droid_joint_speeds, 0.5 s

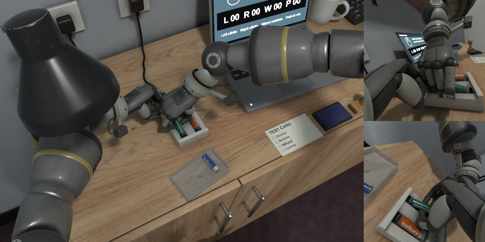R joints 91 27 -104 73 125 -44 -67, 610 -23 26, -2 5 -100, -4 100 5, 5, tips 14 25 91, 16 48 92, 6 36 58, -8 34 55, -18 33 50. L joints 68 21 -66 54 131 -51 -59, 655 -15 43, -24 -61 -76, -52 74 -43, 0, tips 18 -37 67, 14 -42 105, 5 -37 63, -9 -34 56, -19 -33 50. Torso joints 221. Camera 258 143 684, 47 -24 -85, -42 -91 2

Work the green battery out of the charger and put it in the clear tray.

[0.00, 0.00, 0.00, 0.00, 0.00, 0.00, 0.00, 1.00, 0.004, 0.045, -0.024, 0.008, -0.032, -0.029, 0.001, 0.000, -0.014, 0.000, 0.000, -0.006, 0.002, 0.002, -0.004, 0.00, 0.00, 0.00, 0.01, 0.00, 0.00, 0.00, 1.00, 0.000, 0.000, 0.000, 0.000, 0.000, 0.000, 0.000, 0.000, 0.000, 0.000, 0.000, 0.000, 0.000, 0.000, 0.000, 0.000]
